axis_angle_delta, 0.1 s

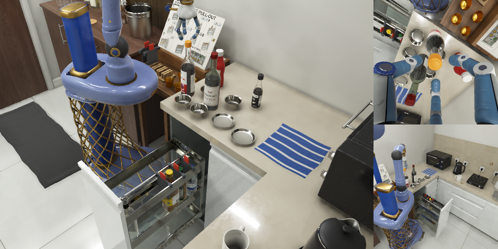R 366 135 814, 0 1 -100, 33 94 0, 52, tips 0 -34 146, 29 17 147, -29 17 147. Base. Camera 980 -1163 1480, -33 69 -65, 90 43 1

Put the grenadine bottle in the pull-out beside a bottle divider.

position: 0.5 0.0 -1.6; gripper: 5.2; thumb: 0.0 0.0 0.0; index: 0.0 0.0 0.0; middle: 0.0 0.0 0.0
base: 0.0 0.0 0.0
